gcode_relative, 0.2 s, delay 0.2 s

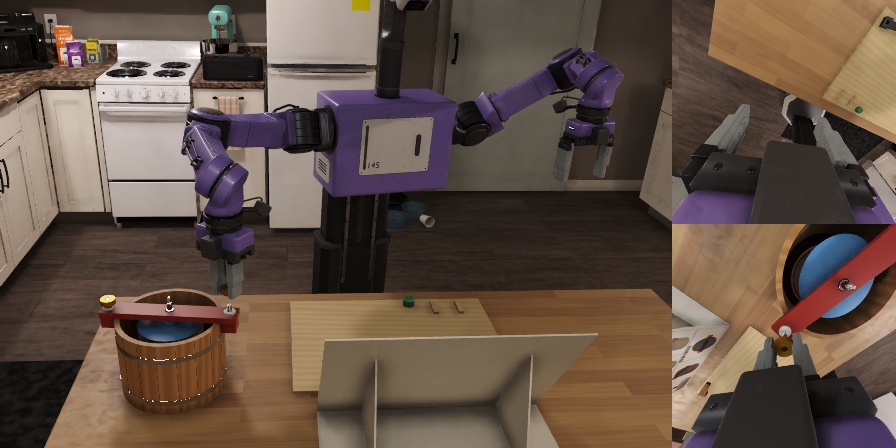R 545 -487 1098, 0 1 -100, -80 -61 0, 25. L 480 326 1219, 0 0 -100, 0 -100 0, 94. Base. Camera 1562 -665 1695, -85 32 -41, 34 94 3

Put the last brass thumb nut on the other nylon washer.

T1 G91 G1 X-0.3 Y0.5 Z-9.5 A0.0 B0.0 C0.0 S19.9
